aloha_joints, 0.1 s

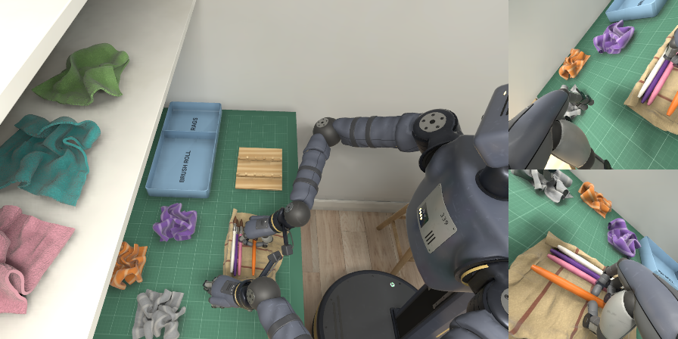R joints 56 32 -84 106 17 -78 83, 536 -86 797, 8 -1 -100, 99 -7 8, 1, tips 18 35 106, 19 57 108, 6 44 64, -10 41 58, -21 41 52. L joints 85 39 -102 98 56 -48 49, 592 109 875, 0 0 -100, -91 42 0, 96, tips 15 12 123, 24 -106 124, 7 -106 125, -10 -40 66, -21 -39 60. Torso joints 678. Base. Camera 513 447 1840, 3 -63 -78, -100 -4 0
[1.478, 0.680, -1.776, 1.708, 0.973, -0.831, 0.857, 1.00, 0.015, 0.012, 0.123, 0.024, -0.106, 0.124, 0.007, -0.106, 0.125, -0.010, -0.040, 0.066, -0.021, -0.039, 0.060, 0.977, 0.560, -1.473, 1.848, 0.304, -1.369, 1.457, 0.01, 0.018, 0.035, 0.106, 0.019, 0.057, 0.108, 0.006, 0.044, 0.064, -0.010, 0.041, 0.058, -0.021, 0.041, 0.052, 0.678, 0.000, 0.000, 0.000]

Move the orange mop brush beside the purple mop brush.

[1.476, 0.679, -1.777, 1.707, 0.971, -0.830, 0.858, 1.00, 0.015, 0.012, 0.123, 0.024, -0.105, 0.124, 0.007, -0.106, 0.126, -0.010, -0.040, 0.066, -0.021, -0.039, 0.059, 0.962, 0.558, -1.487, 1.834, 0.194, -1.342, 1.492, 0.00, 0.018, 0.038, 0.104, 0.019, 0.054, 0.106, 0.006, 0.044, 0.064, -0.010, 0.041, 0.058, -0.021, 0.040, 0.053, 0.679, 0.000, 0.000, 0.000]
